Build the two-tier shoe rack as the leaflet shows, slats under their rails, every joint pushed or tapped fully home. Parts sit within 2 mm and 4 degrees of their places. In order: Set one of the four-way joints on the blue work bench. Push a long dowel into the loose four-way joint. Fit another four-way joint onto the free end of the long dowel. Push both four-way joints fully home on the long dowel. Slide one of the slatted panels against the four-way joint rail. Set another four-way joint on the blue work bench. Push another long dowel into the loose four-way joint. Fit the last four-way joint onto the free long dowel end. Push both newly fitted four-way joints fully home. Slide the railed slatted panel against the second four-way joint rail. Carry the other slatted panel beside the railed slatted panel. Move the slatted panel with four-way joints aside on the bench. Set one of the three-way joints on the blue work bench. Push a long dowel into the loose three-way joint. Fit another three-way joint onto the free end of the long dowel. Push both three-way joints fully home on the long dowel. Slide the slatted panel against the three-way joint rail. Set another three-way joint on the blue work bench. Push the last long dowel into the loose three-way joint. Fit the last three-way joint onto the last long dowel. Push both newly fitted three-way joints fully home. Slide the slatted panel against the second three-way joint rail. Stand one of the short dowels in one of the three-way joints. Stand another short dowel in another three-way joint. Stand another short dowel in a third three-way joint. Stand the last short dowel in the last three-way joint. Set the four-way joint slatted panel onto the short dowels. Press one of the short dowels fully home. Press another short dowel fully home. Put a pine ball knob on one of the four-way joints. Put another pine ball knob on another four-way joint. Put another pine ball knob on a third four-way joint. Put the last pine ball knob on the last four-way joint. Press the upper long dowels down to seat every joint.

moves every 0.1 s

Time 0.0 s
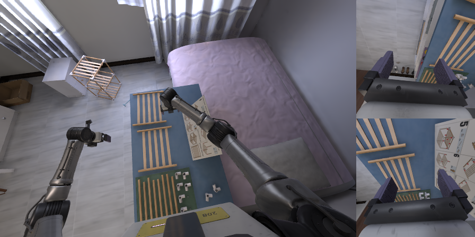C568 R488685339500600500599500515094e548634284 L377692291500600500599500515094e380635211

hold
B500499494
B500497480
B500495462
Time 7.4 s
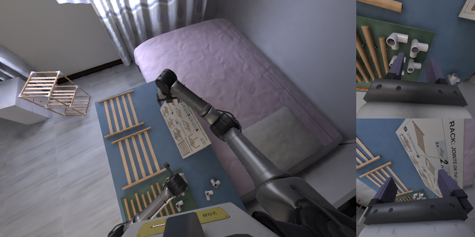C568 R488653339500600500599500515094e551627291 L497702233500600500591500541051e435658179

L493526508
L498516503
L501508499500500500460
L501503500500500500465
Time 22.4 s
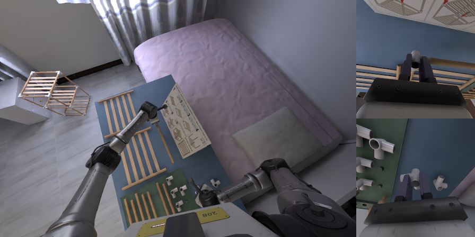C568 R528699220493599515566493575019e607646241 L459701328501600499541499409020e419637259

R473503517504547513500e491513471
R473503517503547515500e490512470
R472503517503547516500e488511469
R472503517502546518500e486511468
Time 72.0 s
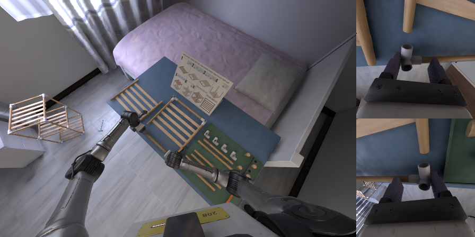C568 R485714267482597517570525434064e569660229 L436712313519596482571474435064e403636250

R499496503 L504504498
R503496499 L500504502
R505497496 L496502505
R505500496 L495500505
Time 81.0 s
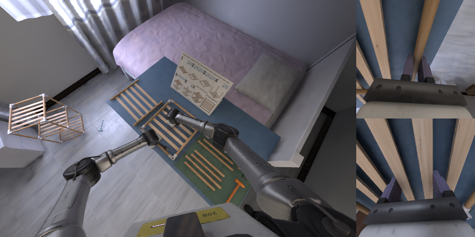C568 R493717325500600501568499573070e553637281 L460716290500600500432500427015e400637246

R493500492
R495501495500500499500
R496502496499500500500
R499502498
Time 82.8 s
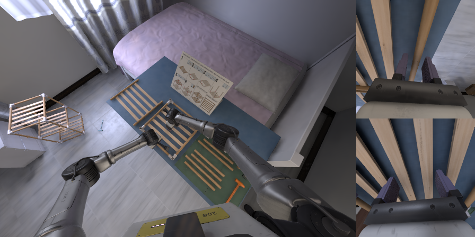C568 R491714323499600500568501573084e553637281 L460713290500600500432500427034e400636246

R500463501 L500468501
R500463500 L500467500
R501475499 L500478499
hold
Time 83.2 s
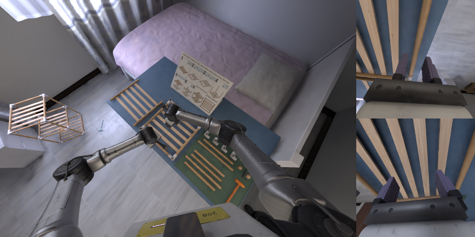C568 R492702324499600500568501573084e560634285 L460702290500600500432500427034e395632247

hold
hold
R499500500 B500500499
B500499492
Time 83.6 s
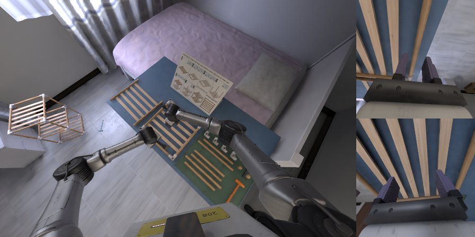C568 R491702323499600500568501573084e560634285 L460702290500600500432500426034e395632247

L500500500 B501499480
B501499465
B501499452
B502498441
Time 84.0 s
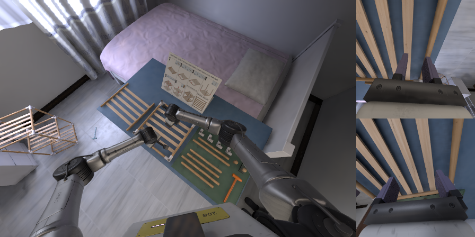C568 R492702323499600499568501573084e558634286 L460702290500600500432500427034e394632245

B502498433
B502498427
B502498425
B502498428
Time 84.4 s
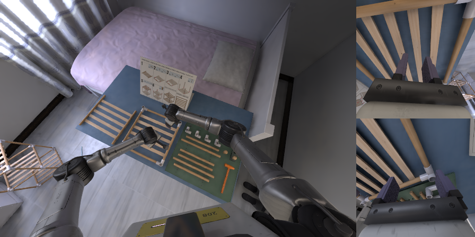C568 R492702323499600499568501573084e558634286 L460702290500600500432500426034e394632244

B502499432
B502499440
B502499450
B501499463
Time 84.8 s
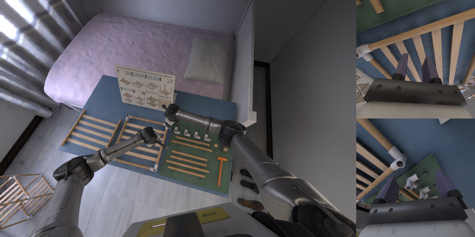C568 R492702323499600499568501573084e559634285 L461702290500600500432500426034e394632245

B501499477
hold
hold
hold
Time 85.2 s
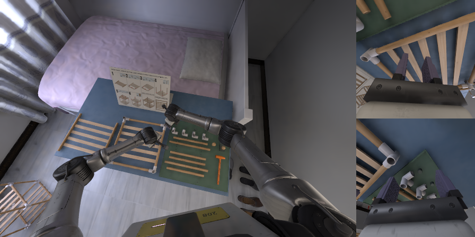C568 R491702323499600500568501573084e560634285 L460702290500600500432500426034e395632247

hold
hold
hold
hold
hold
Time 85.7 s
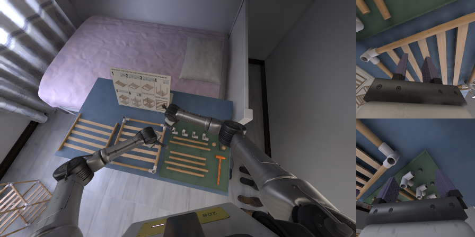C568 R492702323499600500568501573084e560634285 L460702290500600500432500426034e395632247

hold
R500499500 L500499500
Re502504502 Le498504501
Re504508503 Le496507501
Re505511503 Le495510502
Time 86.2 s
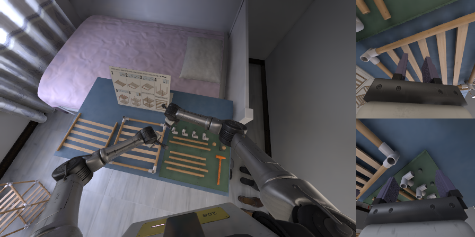C568 R492700323499600500568501573084e561633285 L460700290500600500432500426034e394632247

Re505512504 Le495510502
Re505513505 Le495512502
Re506514505 Le495513503
Re505515505 Le495514503
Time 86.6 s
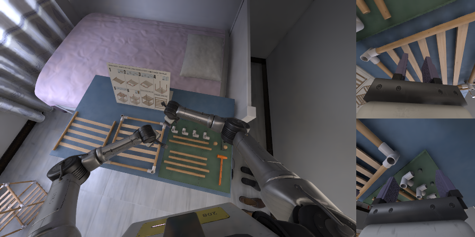C568 R492692323499600500568501573084e564631287 L460692290500600500432500426034e392629248

Re505515505 Le495514503
Re504514505 Le495513503
Re503513504 Le496512503
Re503511504 Le497511503
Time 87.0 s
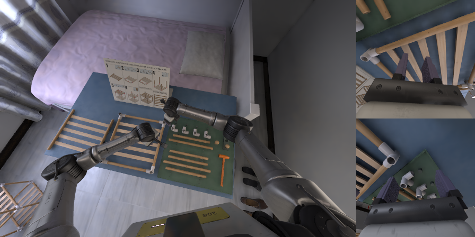C568 R492684323499600500568501573084e566629289 L460684290500600500432500426034e390626249

R500501500e502509503 Le498509503
Re501507502 L500501500e498507502
Le499504501
hold
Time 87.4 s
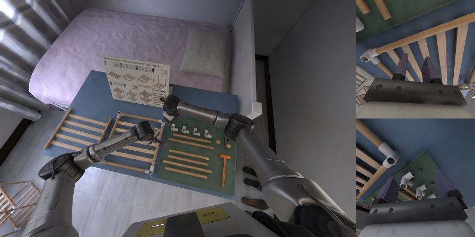C568 R492679323499600500568501573084e566628290 L460679290500600500432500426034e389625250

hold
L496500500500500500540
L478499501500498500540
L457498502500495500540
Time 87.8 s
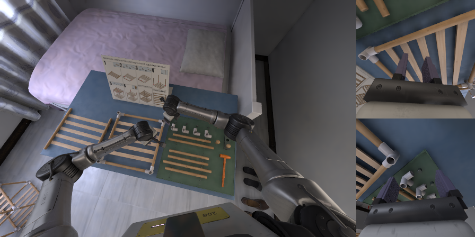C568 R492679323499600500568501573084e566628290 L457679290500600500433500426034e387624249

L442497502500493500540
L439496502500493500540
L439496502500493500540
L438496503500493500533
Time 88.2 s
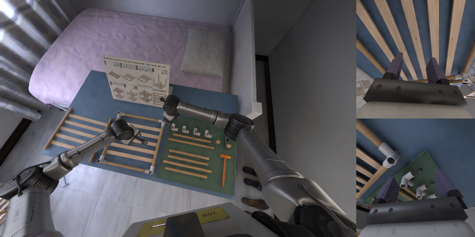C568 R492679323499600500568501573084e566628290 L432678292500600500441500419060e372615238

L438496503500493500500
L438496502500493500500
L438496502500493500500
L438496502500493500500
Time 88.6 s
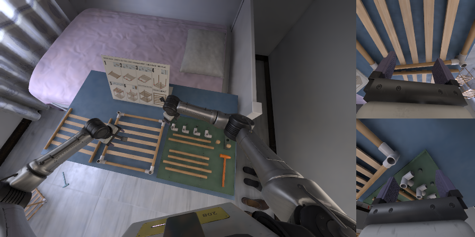C568 R492680323499600500568501573084e566628290 L405676294500600500450500414084e363605228

L438496503500493500500
L438496503500492500500
L438496503500493501500
L438496502500493501500
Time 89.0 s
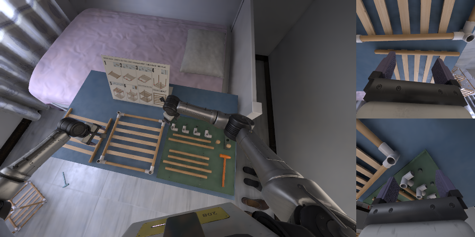C568 R492680323499600500568501573084e566628290 L378674295500600500459500409084e359599222

L438496502500493500500
L440497502500493500500
L446500502500494501500
L455503502500495501500
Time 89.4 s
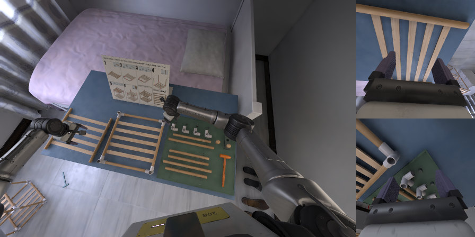C568 R492680323499600500568501573084e566628290 L353673297500600500469500405084e358597221

L470511502500496500500
L483517501
L495513500500499501500
L499505500
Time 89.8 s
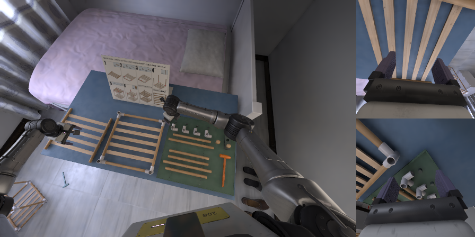C568 R492680323499600500568501573084e566628290 L344678297500600500473500404084e360600224

hold
hold
hold
hold
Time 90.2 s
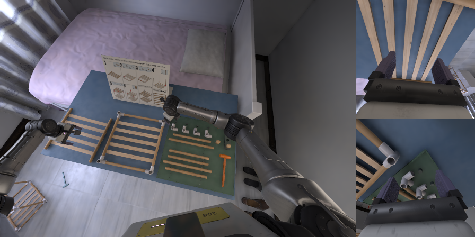C568 R492680323499600500568501573084e566628290 L344678297500600500473500404084e360600224

hold
hold
L495511502
L489522504
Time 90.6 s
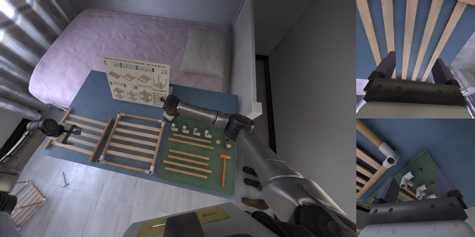C568 R492680323499600500568501573084e566628290 L342681298500600500473500404084e360601225

L488527504
L488526504
L492526502e512513517
L497525501e511511514
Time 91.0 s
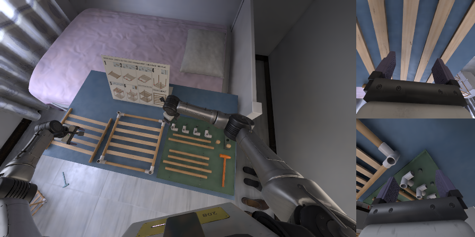C568 R492680323499600500568501573084e566628290 L338692299500600500473500404084e366607232

L500520500
L500515500
hold
L500502500500500500460
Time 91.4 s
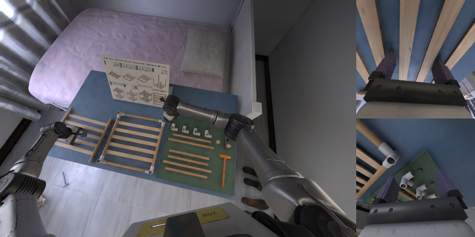C568 R492680323499600500568501573084e566628290 L338697299500600500473500404084e369611235

L500503500500500500460
L500503500500500500460
hold
L500503500500500500460
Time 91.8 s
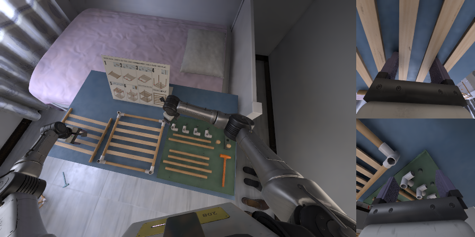C568 R492680323499600500568501573084e566628290 L338697299500600500473500404071e369611235

L501503500500500500490
L501503500500500500490
L501503500500500500490
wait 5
R487489485500494500500 L501489499
R472478470500488500500 L503474499
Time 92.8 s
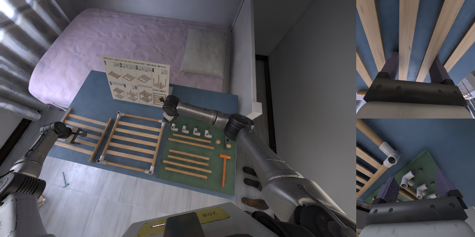C568 R490678321500600499566501575084e565628290 L338696299500600500473500404070e368610235

R461472461500484500500 L512463496
R460471460500483500500 L526461491
R462471459500482500500 L546472485
R463472459500483499500 L559484482500499499500
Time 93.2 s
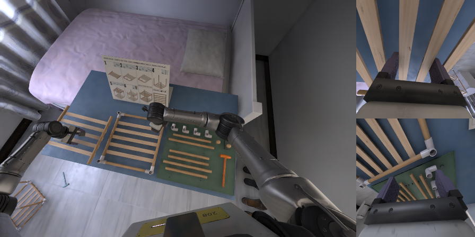C568 R473666305499600500545500589084e554626291 L349682296499600500473500404070e360600222

R465474461500484499500 L563490480
R468477466500486500500 L562490480500499499500
R475486474500489500500 L563491480
R482494481500492500500 L564491481500499499500e498497495
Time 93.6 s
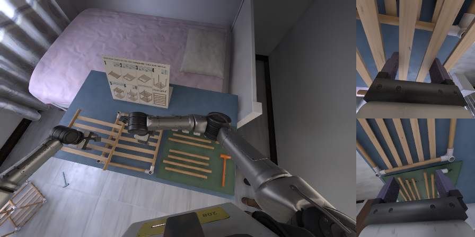C568 R459656290500600500526500597084e540623291 L375678287499600500475500403070e357597215

R491499490 L564492481
L563491481499499499500
L564491480
L563491481500499500500
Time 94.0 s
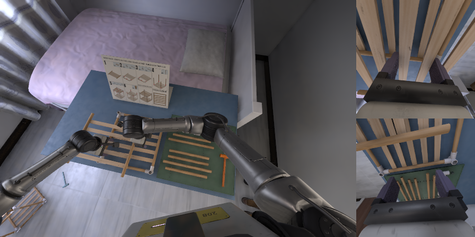C568 R457656288500600500522500597084e537623290 L402674278500600500476500403070e357599215

L558492483
L550494485
L540496489500500499500
L531497492
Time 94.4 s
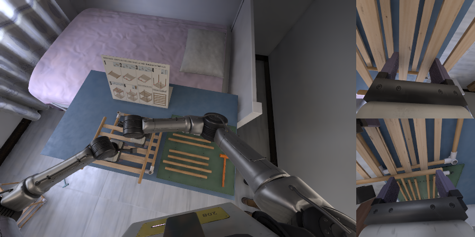C568 R457656288500600500522500597084e537623290 L423671271500600500477500403070e362607220

L517498496
L506499499500500500500
hold
hold
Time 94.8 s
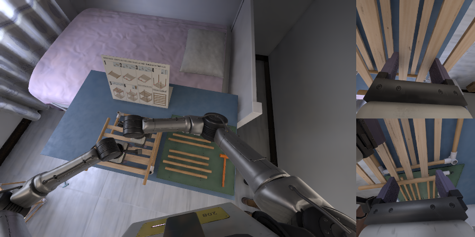C568 R457656288500600500522500597084e537623290 L428671269500600500477500403070e363609222

hold
hold
L499500500
hold
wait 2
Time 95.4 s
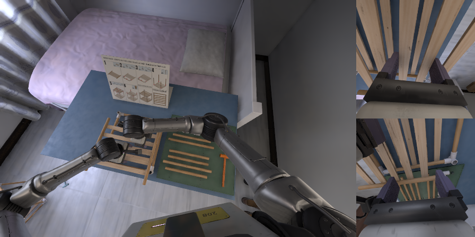C568 R457656288500600500522500597084e537623290 L428671269500600500477500403070e363609222

R499514500
R499528500 L500499500
R500532500
R500528500
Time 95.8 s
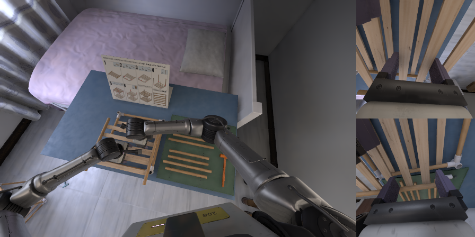C568 R457665288500600500522500597084e538626288 L428671269500600500477500403070e363609222

R500521500
R500514500
R500507500
R500502500500500500460
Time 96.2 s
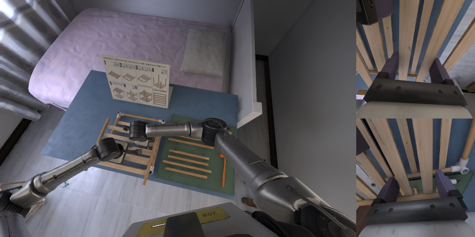C568 R457672288500600500522500597084e538628286 L428671269500600500477500403070e363609222

R500500500500500500460
R500501500500500500460
hold
R500500500500500500460
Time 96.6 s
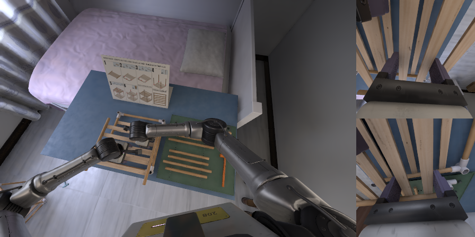C568 R457672288500600500522500597071e538629286 L428671269500600500477500403070e363609222

R500500501500500500460
R499500500500500500490
R500500500500500500490e500497502
R500500500500500500490
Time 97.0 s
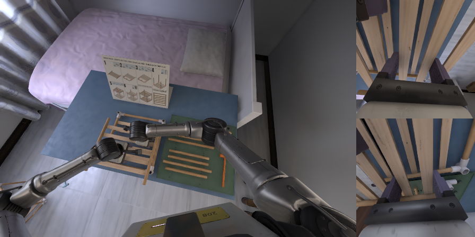C568 R457672288500600500522500597070e538628286 L428671269500600500477500403070e363609222

hold
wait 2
L500500500500500500514
hold
hold
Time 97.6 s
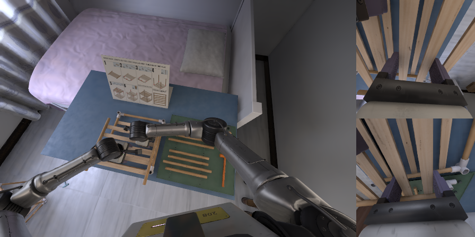C568 R457672288500600500522500597070e538628287 L428671269500600500478500403071e363609222

hold
hold
hold
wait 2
L500489500
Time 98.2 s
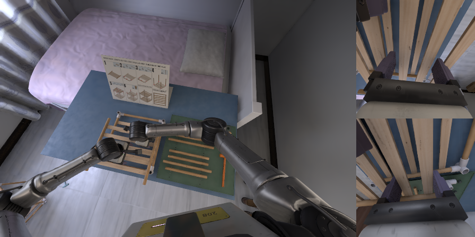C568 R457672288501600500522500597070e538628287 L428671269500600500478500403084e363609222

L500477500
L499468501
R499499500 L499467500
L500479500
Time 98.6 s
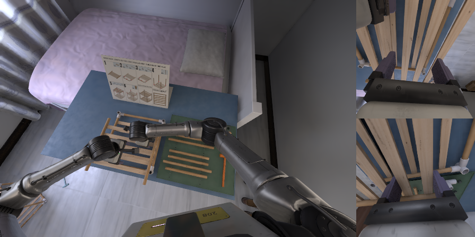C568 R457672288501600500522500597070e538628287 L428659269500600500478500403084e361605222

L500493500
hold
hold
L500500500 B501500501
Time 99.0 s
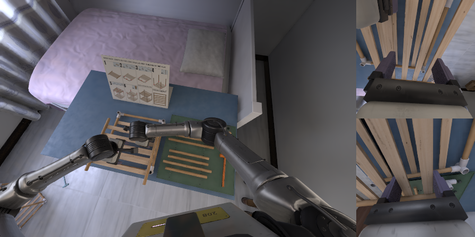C568 R457672288501600500522500597070e538628287 L428657269500600500478500403084e361604223

B508497505
B521491512
B535485521
B546481527
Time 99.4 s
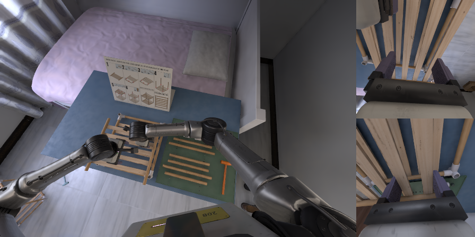C568 R457672288501600500522500597070e538628284 L428657269500600500478500403084e360604222

B551478530
R499499501 B550477530
B543478527
B533482521
